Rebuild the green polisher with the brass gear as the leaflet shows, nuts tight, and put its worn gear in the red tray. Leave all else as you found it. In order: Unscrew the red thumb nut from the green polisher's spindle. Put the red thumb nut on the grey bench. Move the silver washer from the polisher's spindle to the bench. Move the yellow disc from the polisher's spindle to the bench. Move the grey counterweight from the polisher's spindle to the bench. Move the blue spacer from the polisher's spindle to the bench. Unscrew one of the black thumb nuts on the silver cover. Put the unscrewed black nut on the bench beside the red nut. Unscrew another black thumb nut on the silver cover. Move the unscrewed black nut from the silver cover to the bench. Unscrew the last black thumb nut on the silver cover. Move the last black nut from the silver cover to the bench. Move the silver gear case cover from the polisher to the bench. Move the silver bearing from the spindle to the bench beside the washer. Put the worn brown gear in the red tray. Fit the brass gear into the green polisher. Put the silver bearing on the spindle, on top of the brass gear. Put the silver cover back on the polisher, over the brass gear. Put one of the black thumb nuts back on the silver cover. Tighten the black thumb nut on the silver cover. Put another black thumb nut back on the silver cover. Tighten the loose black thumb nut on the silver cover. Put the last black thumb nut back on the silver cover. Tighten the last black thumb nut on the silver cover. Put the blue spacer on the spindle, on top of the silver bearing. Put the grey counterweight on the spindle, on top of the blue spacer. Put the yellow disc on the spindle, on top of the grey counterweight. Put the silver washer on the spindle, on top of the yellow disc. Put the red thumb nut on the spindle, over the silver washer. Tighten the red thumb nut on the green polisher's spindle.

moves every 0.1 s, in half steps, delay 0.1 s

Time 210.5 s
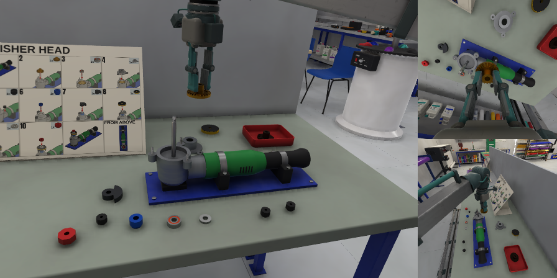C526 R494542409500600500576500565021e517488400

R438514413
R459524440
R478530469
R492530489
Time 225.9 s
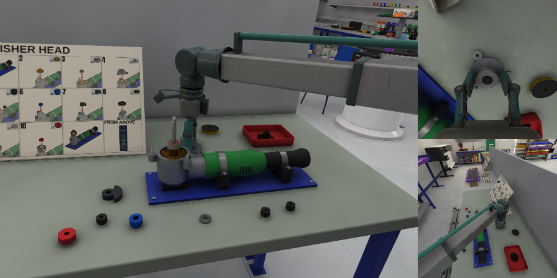C526 R490593444500600500513500599052e511535430

hold
hold
hold
hold
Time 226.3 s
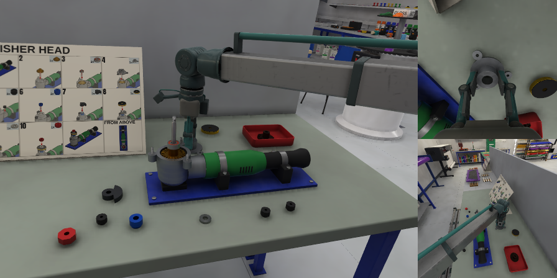C526 R490593444500600500513500599041e511535430

R500488500500500500496
R500468500
R500436500
R501406499
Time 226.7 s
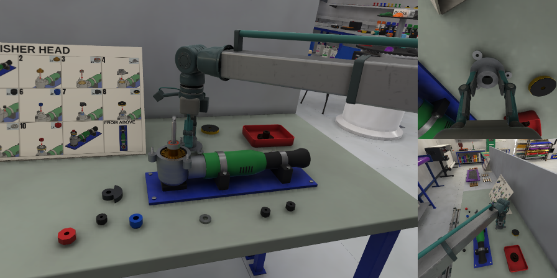C526 R490591444500600500513500599041e511533430

R501382499
R500370497
R499366493
R497366483
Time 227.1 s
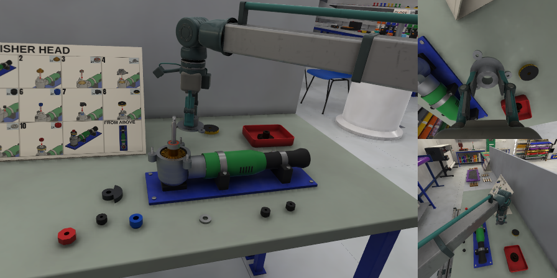C526 R490573444500600500513500599041e511519430

R495372466
R492380446
R490396423
R488414404
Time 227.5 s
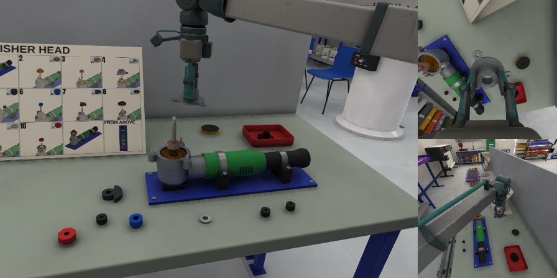C526 R489553438500600500513500599041e510500426

R486438388
R484458377
R482478370
R481490365
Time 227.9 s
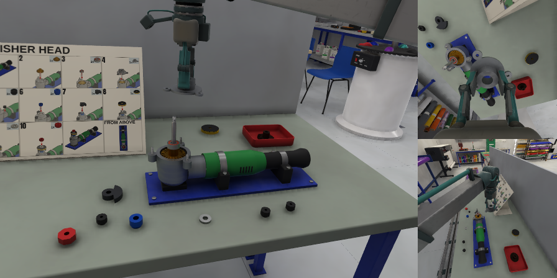C526 R487543421500600500513500599041e509490411

R484498371
R484506382
R489514408
R493526440
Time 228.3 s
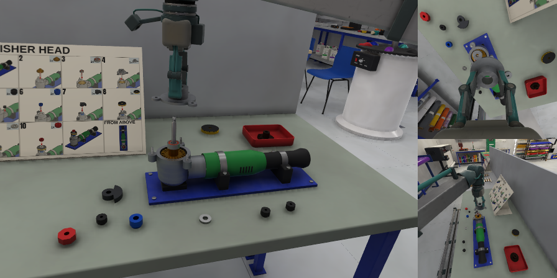C526 R485543401500600500513500599041e507489392

R496530467
R499530487
R499522496
hold
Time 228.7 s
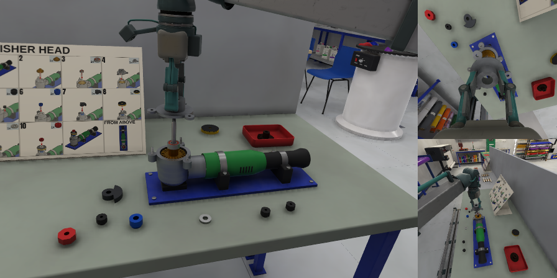C526 R484547395500600500513500599041e507493385

hold
hold
hold
R500510500
R500522500
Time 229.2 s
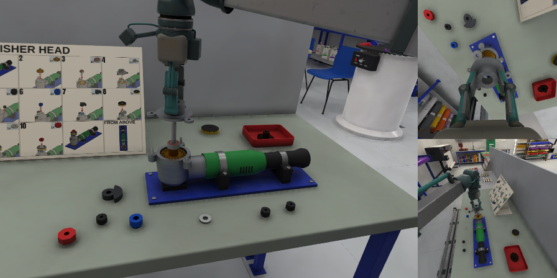C526 R484548395500600500513500599041e506494385

R500532500
R500536500
R500542500
R500552500
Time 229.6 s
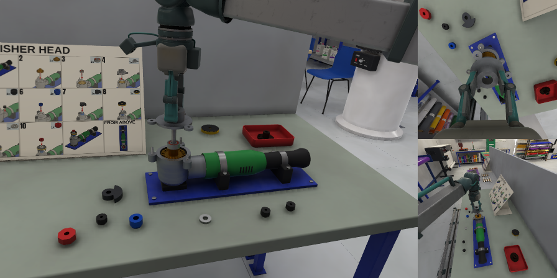C526 R484553395500600500513500599041e506498385

R500562500
R500564500
R500554500
R500544500
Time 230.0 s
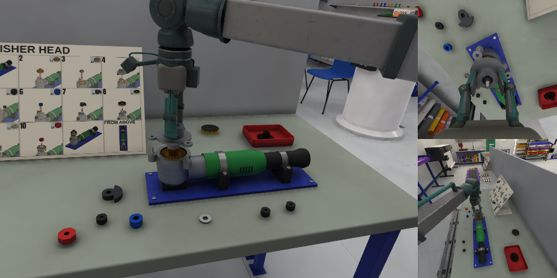C526 R484562395500600500513500599041e507506385

R500534500
R500528500
R500526500
R500524500
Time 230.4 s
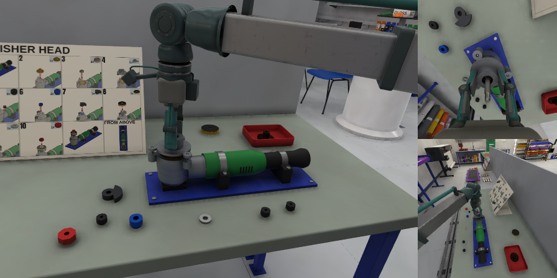C526 R484568395500600500513500599041e507512385

hold
R500508500
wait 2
R500504500500500500510
hold
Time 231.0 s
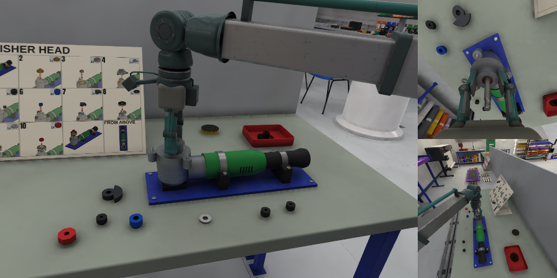C526 R484570395500600500513500599041e507514385

hold
hold
hold
hold
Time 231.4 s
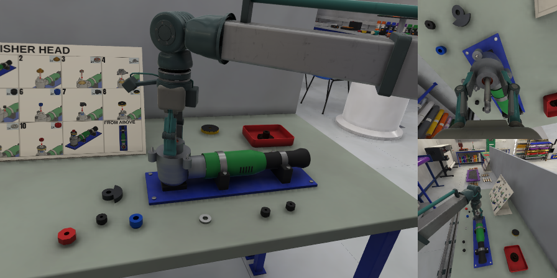C526 R484571395500600500513500599051e507515385

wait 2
R500474500
R500448500
R500416500
R499398499500500500479
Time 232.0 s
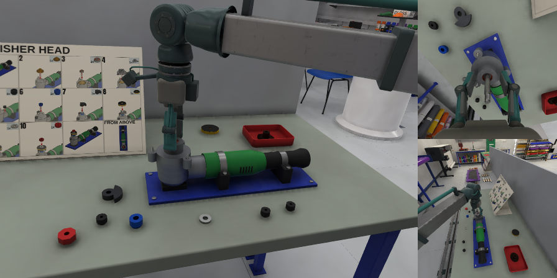C526 R484566395500600500513500599051e507512385

R492388491500498500500
R482394478500494500500
R456422451500484500500
R431458425500474500500
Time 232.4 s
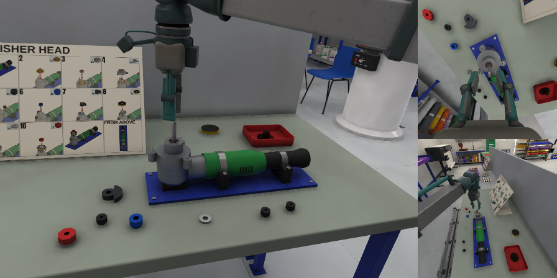C526 R482550393500600500511500599031e506497384

R411488405500466500500
R403510396500462500500
R406532397500464500500
R410552401500466500500
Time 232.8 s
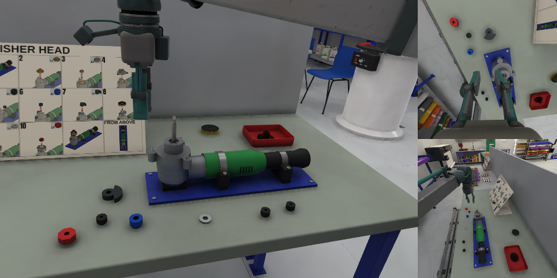C526 R469547379500600500493500600030e494493373

R422580414500470500500
R435602430500474500500
R454624450500482500500
R469634468500488500500
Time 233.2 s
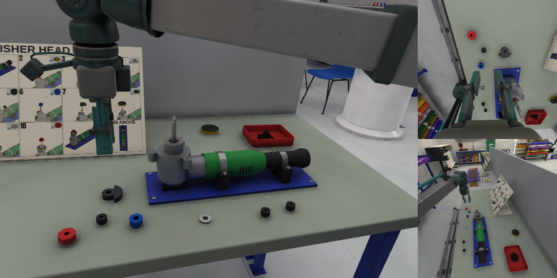C526 R456560365500600500477500597030e481502360

R483634483
R492624491
R497600497
R500576500
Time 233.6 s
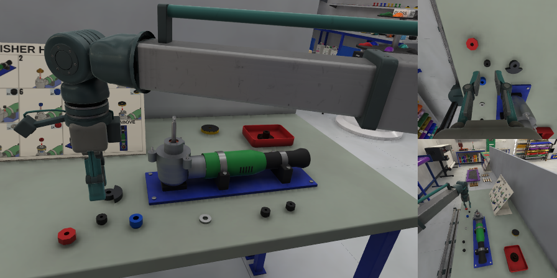C526 R453580362501600500473500596030e477521356

R500544500
hold
hold
hold
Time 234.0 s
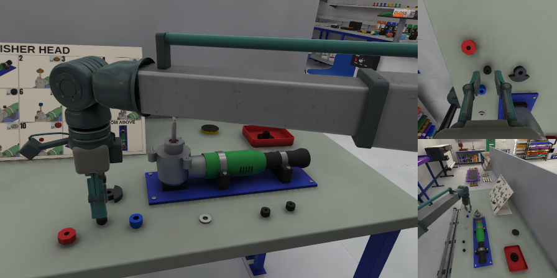C526 R453588362500600500473500596030e477530356

hold
R500516500
R501530501
R501540501
R500540500
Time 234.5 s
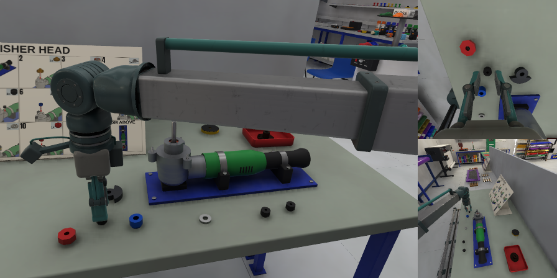C526 R453591362500600500473500596030e478531356

R500528500
hold
hold
hold
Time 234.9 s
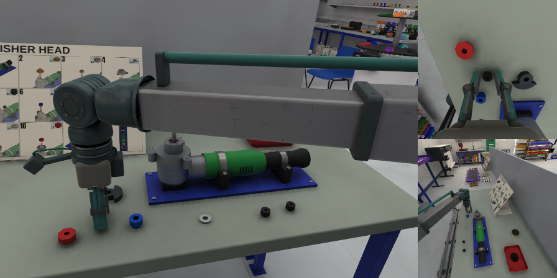C526 R454595362500600500473500596030e478536356

hold
R500500500499500501485
hold
hold
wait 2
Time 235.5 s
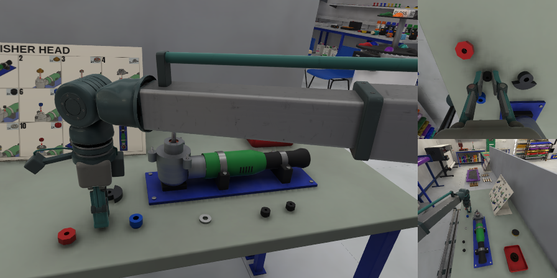C526 R454595362500600500473500596018e478536356

hold
R500486500500500500496
R500464500
R501428501
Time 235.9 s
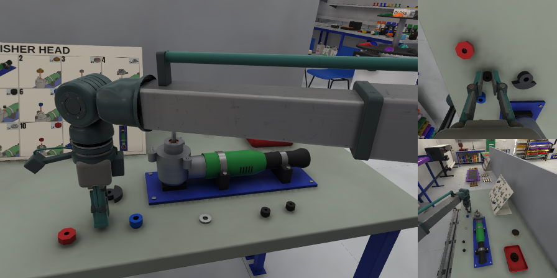C526 R453594362500600500473500596018e478536356

R504396504500498500500
R511374514500494500500
R519364529500488500500
R533374551501480499500
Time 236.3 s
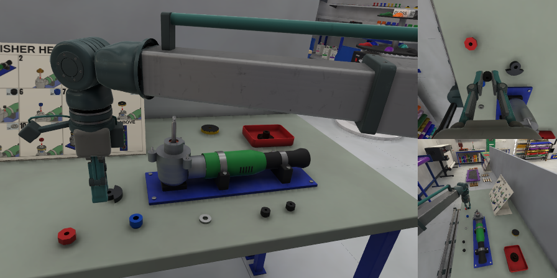C526 R454578363499600500472500596018e479523357

R547392574501472499500
R561418594500466500500
R570446610500460500500
R572474609500458500500
